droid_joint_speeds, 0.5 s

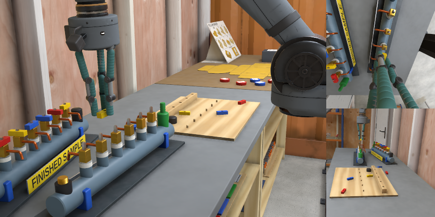R joints 0 -3 31 78 -29 85 19, 626 6 180, 0 -7 -100, -62 -78 5, 22. Torso joints 732. Base. Camera 179 686 397, 39 -88 -27, -92 -40 -2

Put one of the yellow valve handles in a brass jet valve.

[-0.16, -0.10, 0.05, 0.04, 0.16, -0.11, 0.06, 1.00, 0.000, 0.000, 0.000, 0.000]
